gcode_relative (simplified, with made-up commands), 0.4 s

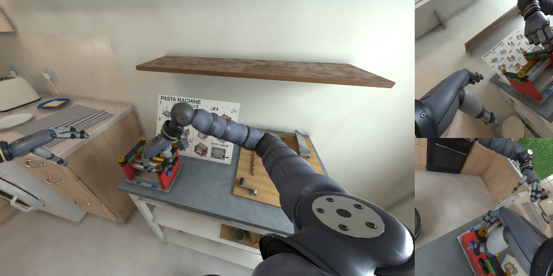R 494 -86 143, 4 -1 -100, 28 96 1, 43, tips 15 18 124, 24 75 125, 6 76 126, -10 40 66, -21 39 59. L 700 154 194, 20 -53 -82, -29 77 -57, 96, tips 15 12 123, 21 -106 124, 4 -106 125, -13 -107 122, -28 -104 102. Base. Head -33 39. Camera 122 -47 546, 65 -43 -63, -55 -84 0

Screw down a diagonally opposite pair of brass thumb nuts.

T1 G91 G1 X3.5 Y23.3 Z-0.4 A0.0 B0.1 C2.7 S42.8
T2 G91 G1 X-8.2 Y32.8 Z0.0 A0.0 B0.0 C2.5 S96.0
M100 (base) 0.1 0.0 -3.5
